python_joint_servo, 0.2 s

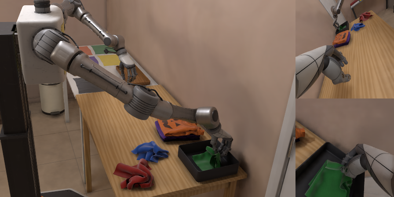R joints 54 42 -75 62 55 -37 39, 781 -319 843, -9 -1 -100, 99 12 -9, 0, tips 18 45 132, 25 61 135, 7 62 135, -11 57 132. L joints 35 87 -67 124 85 -26 -22, 480 355 943, 0 0 -100, -50 87 0, 35, tips 14 -25 134, 25 -76 136, 6 -76 135, -11 -77 131. Torso joints 848. Base. Camera 128 -1498 1747, 23 87 -44, 97 -24 4
right.servo_j([0.940, 0.736, -1.309, 1.083, 0.961, -0.641, 0.678])
right.gripper.move(0.000)
right.move_thumb(0.018, 0.045, 0.132)
right.move_index(0.025, 0.061, 0.135)
right.move_middle(0.007, 0.062, 0.135)
right.move_ring(-0.011, 0.057, 0.132)
left.servo_j([0.613, 1.524, -1.168, 2.156, 1.483, -0.453, -0.381])
left.gripper.move(0.035)
left.move_thumb(0.014, -0.025, 0.134)
left.move_index(0.025, -0.076, 0.136)
left.move_middle(0.006, -0.076, 0.135)
left.move_ring(-0.011, -0.077, 0.131)
torso.move(0.848)
base.move(0.000, 0.000, 0.000)

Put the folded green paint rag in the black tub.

right.servo_j([0.892, 0.748, -1.283, 1.115, 0.828, -0.588, 0.765])
right.move_thumb(0.019, 0.060, 0.127)
right.move_index(0.023, 0.051, 0.131)
right.move_middle(0.006, 0.057, 0.132)
left.servo_j([0.613, 1.524, -1.168, 2.156, 1.482, -0.454, -0.380])
left.move_ring(-0.011, -0.078, 0.131)
